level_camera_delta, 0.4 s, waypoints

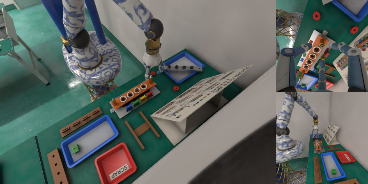R 44 538 459, 0 100 1, 57 1 -82, 63, tips 0 -40 146, 34 20 146, -34 20 146. Base. Camera 678, -5 85 53, 100 5 0

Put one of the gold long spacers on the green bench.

R500512501500500500493t500505500i496498500m504498500 B500500500
